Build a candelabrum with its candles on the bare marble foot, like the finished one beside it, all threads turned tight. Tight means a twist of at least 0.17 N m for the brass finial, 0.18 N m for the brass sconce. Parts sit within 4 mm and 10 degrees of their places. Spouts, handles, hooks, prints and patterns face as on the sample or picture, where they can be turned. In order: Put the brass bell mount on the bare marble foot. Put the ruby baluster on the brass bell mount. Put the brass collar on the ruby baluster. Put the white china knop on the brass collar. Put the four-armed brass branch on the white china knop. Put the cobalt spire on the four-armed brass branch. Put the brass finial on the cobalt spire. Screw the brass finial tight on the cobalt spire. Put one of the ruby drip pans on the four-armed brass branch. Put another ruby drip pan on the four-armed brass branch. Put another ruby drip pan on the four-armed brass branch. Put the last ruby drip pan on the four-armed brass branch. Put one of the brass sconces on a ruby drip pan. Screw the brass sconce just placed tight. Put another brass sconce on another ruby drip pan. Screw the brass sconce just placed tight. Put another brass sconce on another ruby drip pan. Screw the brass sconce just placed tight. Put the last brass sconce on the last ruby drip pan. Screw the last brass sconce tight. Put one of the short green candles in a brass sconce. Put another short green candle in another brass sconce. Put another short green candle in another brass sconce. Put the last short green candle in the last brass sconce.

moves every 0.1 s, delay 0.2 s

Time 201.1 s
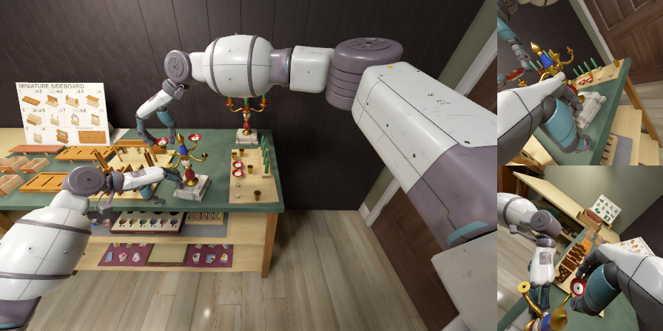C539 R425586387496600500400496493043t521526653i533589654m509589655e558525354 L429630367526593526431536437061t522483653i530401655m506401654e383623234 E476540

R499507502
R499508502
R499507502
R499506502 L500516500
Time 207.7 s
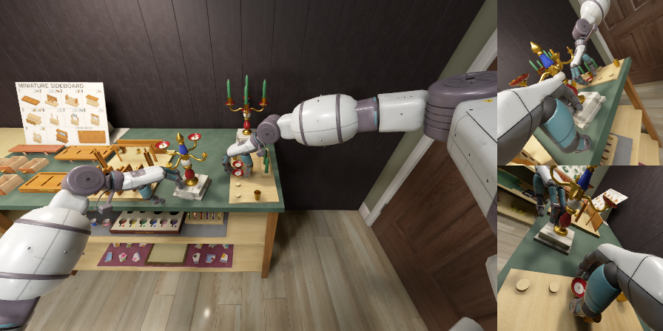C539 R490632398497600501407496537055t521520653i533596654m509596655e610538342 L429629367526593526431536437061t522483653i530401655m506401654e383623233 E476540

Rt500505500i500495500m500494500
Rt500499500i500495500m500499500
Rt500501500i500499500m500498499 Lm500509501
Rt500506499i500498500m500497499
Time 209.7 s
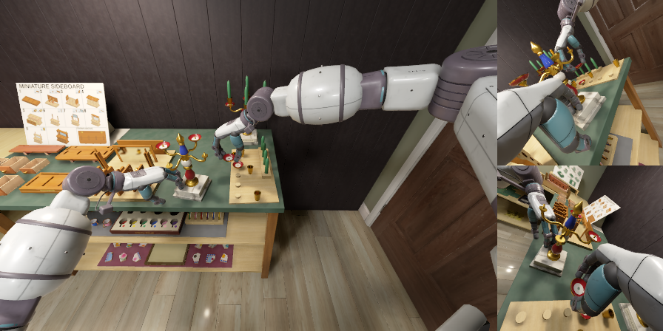C539 R481606394497600501409497542043t522526653i533589654m508589654e609527342 L429630367526593526431536437061t522483653i530401655m506401654e383623233 E476540

R497458492500518500500
R495462490499518500500e498476495 Lm501509500
R486468483499517500500
R476474476500514499500
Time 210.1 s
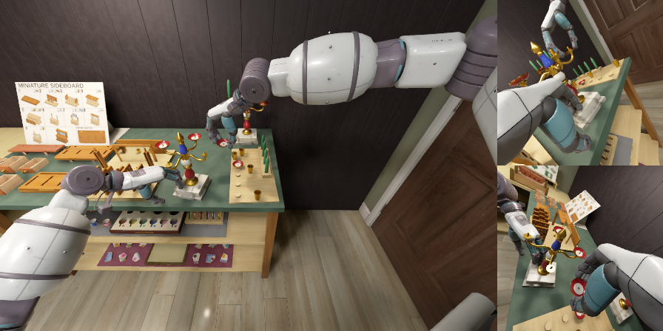C539 R478587390497600502422496562043t522526653i533589654m508589654e609515339 L429629367526593526431536437061t522483653i530401655m506401654e383623233 E476540

R470490471500508499500t500510499m501495499
R469503473e474489508
R476514481
R485516489 Lm500510501
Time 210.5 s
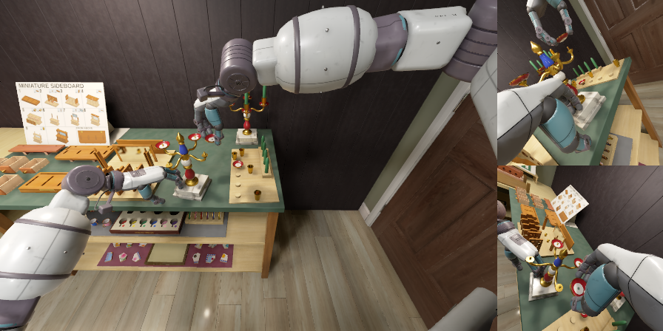C539 R469578379498600503433496574043t521526653i533588654m509589654e603508340 L429629367526593526431536437062t522483653i530401655m506400654e383623234 E476540

R494512497
hold
R499501502
hold
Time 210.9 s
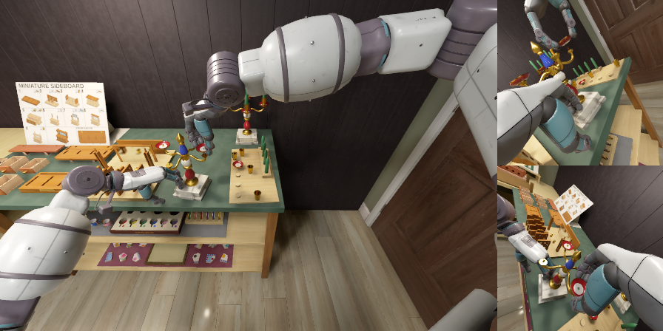C539 R464583375498600503433497574043t521526653i533588654m510589655e596507342 L429629367526593526431536437061t522483653i530401655m506401654e383623233 E476540

hold
R498503503
R498505503
R498507504
R498508503
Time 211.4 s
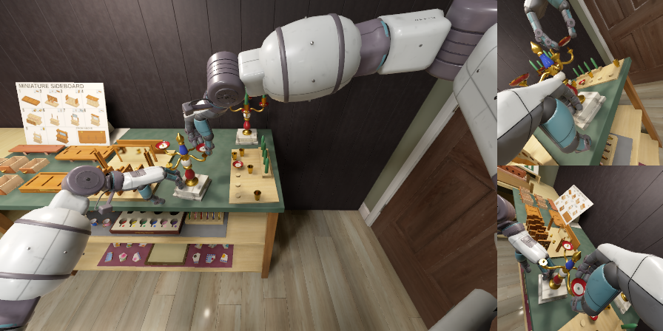C539 R464583375498600503433497574043t521526653i533588654m510589655e596507343 L429629367526593526431536437061t522483653i530401655m506401654e383623233 E476540

R498507503
R498507502
R499506502
R499507502
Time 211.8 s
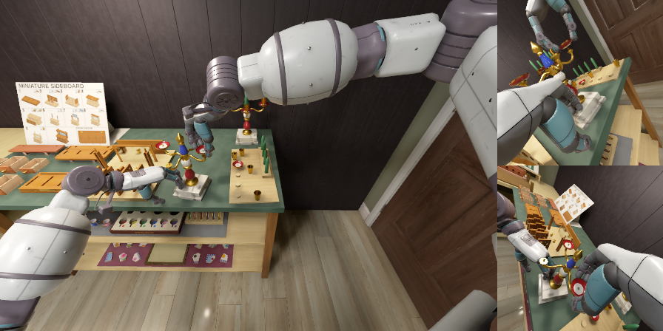C539 R464586375498600503433497574043t521526653i533588654m510589655e596509343 L429629367526593526431536437061t522483653i530401655m506401654e383623233 E476540

R499506502 Lm500510500
R499507502
R499507502
R499507502
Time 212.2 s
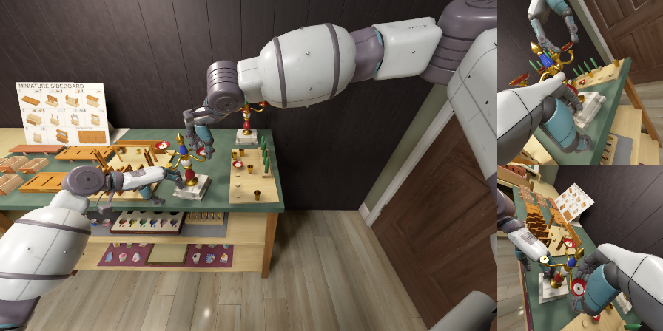C539 R464587375498600503433497574043t521526653i533588654m510589655e595510344 L429629367526593526431536437061t522483653i530401655m506401654e383623233 E476540

hold
hold
hold
Rt500506499i500497499m500497499 Lm501510501
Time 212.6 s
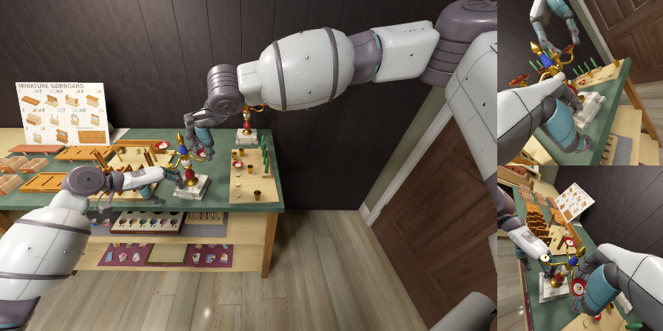C539 R464589375498600503433497574043t521526653i533588654m510589655e595511344 L429629367526593526431536437061t522483653i530401655m506401654e383623233 E476540

Rt500501500i500499500m500499500
Rt500499500i500501500m500501500
L500517500
Rt500499500i500501500m500501500 Lm500510500
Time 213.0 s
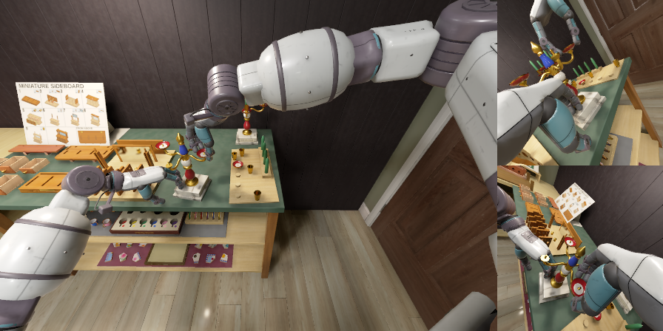C539 R464589375498600503433497574044t521525653i534589654m510590655e595511344 L429629367526593526431536437061t522483653i530401655m506401655e383623233 E476540

Ri500501500m500501500
Rt500496500i500504500m500504500
Rt500495500i500505500m500506500 L500516500
Rt501497500i500505500m500504500
hold
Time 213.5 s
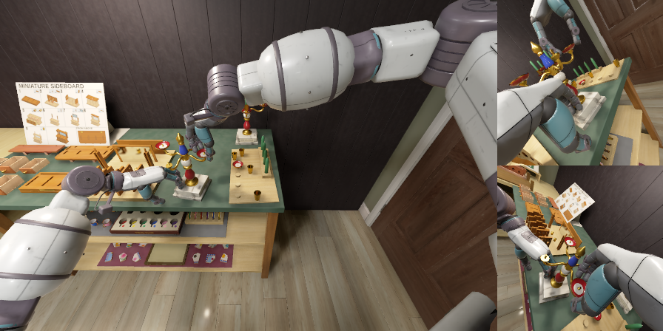C539 R464589375498600503433497574048t521523653i534591654m510592655e595511344 L429629367526593526431536437061t522483653i530401655m506401655e383623233 E476540

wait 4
R499500502
R499493502e500494498
R499489502e501491497
R499491502 Lm500509500
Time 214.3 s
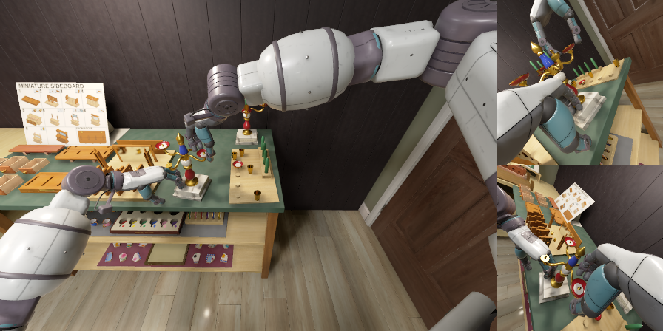C539 R464589375498600503433497574056t521520653i534596654m510596655e595511344 L429629367526593526431536437061t522483653i530401655m506401655e383623233 E476540

hold
hold
R507502514
R514502526500498500500 L500516500
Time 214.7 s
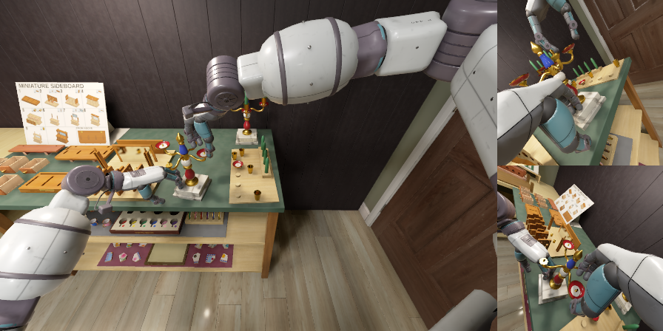C539 R464585375498600503433496574056t521520653i534596654m510596655e596508343 L429629367526593526431536437061t522483653i530401655m506401654e383623234 E476540

R521507537500492500500e518508495
R522513540500487500500
R519519538500483500500
R514522532499481500500 Lm501510500
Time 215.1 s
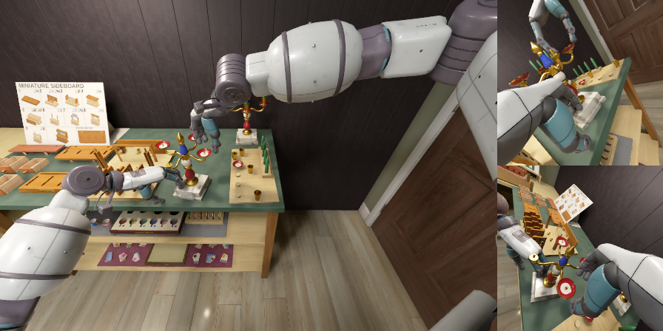C539 R468585383498600503430496571056t522520653i534596654m510596655e600510342 L429629367526593526431536437061t522483653i530401655m506401654e383623234 E476540

R510524526499481500500
R508525522500481500500
R508527521501481500500
R509528522500481500500
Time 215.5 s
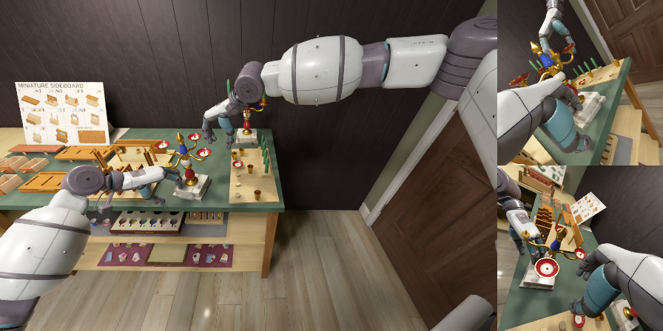C539 R475593395497600501414497551056t522520653i534596654m510596655e604517342 L429629367526593526431536437061t522483653i530401655m506401654e383623233 E476540

R512532524500481500500e497530505
R516535525500482500500e494531506
R521538526500487500500e498530503
R525539524500493500500e503527500
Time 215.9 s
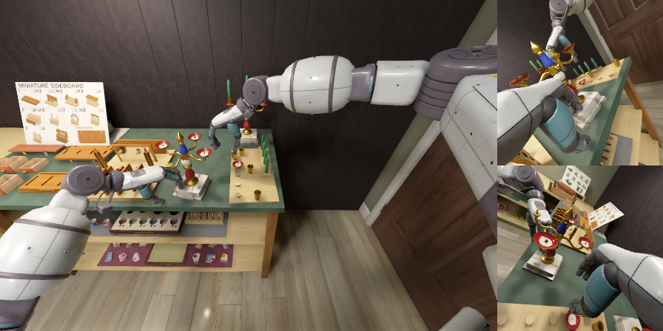C539 R479604403497600501404497527056t522520653i534596654m510596655e603529344 L429629367526593526431536437061t522483653i530401655m506401654e383623233 E476540

R521535518e504521499 Lm500510501
R513530511e501515500
R504519506
hold
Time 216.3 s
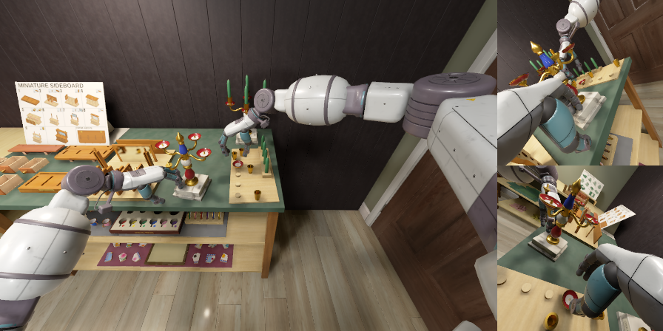C539 R488618412497600500401497515056t522520653i534596654m510596655e603540345 L429629367526593526431536437061t522483653i530401655m506401654e383623233 E476540

hold
hold
hold
R499512502
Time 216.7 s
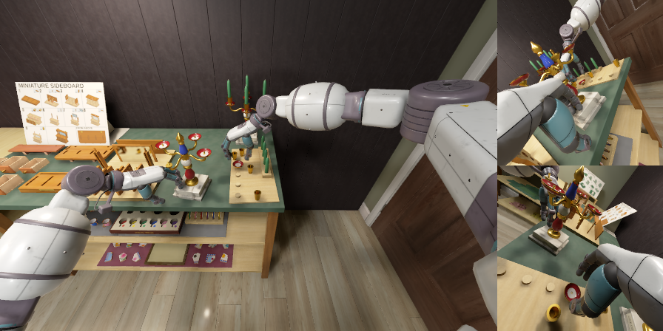C539 R489622413497600500401497515056t522520653i534596654m510596655e603542345 L429629367526593526431536437061t522483653i530401655m506401655e383623233 E476540

R498523503
R498528503
R498523503 Lm500510500
R499513502e499503500
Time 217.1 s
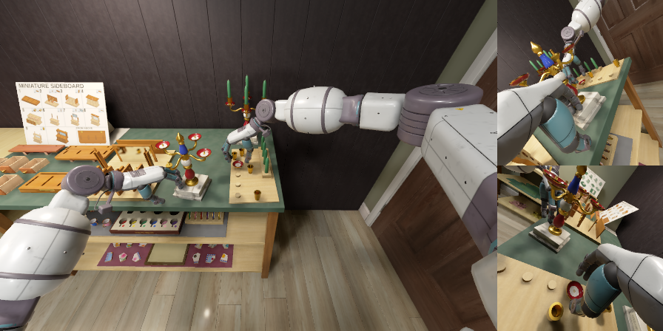C539 R489628413497600500401497515056t522520653i534596654m510596655e602544345 L429629367526593526431536437061t522483653i530401655m506401655e383623233 E476540

R499506501e498499501
hold
Rt500503500i500499500m499497500 Lm500509500
Rt500507500i500495500m499494500
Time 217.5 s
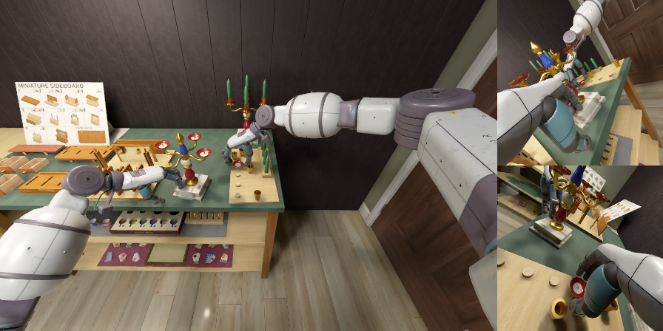C539 R489632414497600501401497515056t522520653i534596654m510596655e601546346 L429629367526593526431536437061t522483653i530401655m506401654e383623233 E476540

Ri500492500
Rt500505500i500495500m500494500
Rt500504500i500495500m500494500
Rt500502499i499500500m500499499
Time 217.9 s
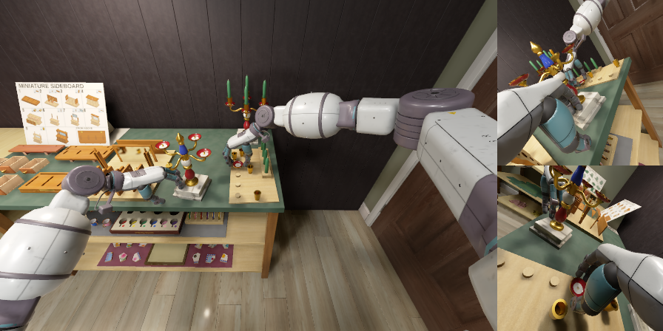C539 R489632414497600501401497515045t522525653i534590655m509591655e601546346 L429629367526593526431536437061t522483653i530401655m505401654e383623233 E476540

Rt500506499i500499500m500498499
Rt500510498i500497499m500497498
hold
Rt501509499i499495499m500495499
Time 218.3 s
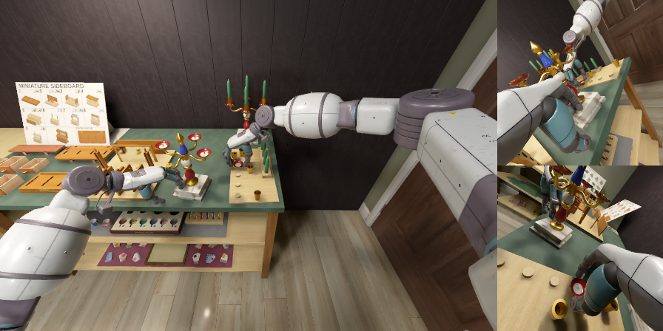C539 R489632414497600501401497515043t522526653i533590655m509589655e601546346 L429629367526593526431536437061t522483653i530401655m505401654e383623233 E476540

Lm501509501
hold
hold
hold
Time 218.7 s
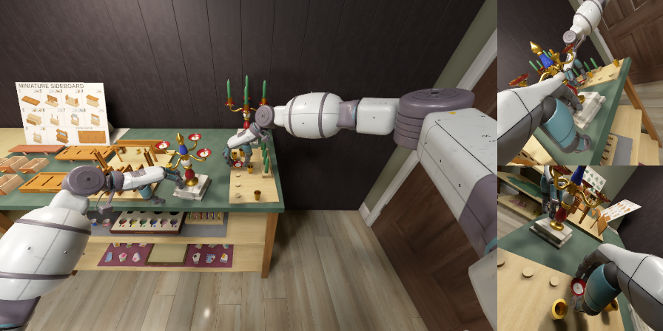C539 R489632414497600501401497515042t522527653i533589654m509589655e601546346 L429629367526593526431536437061t522483653i530401655m506401654e383623233 E476540

R499493502
R498483501
R496469499
R492462496e503480499
R484456491e500476500
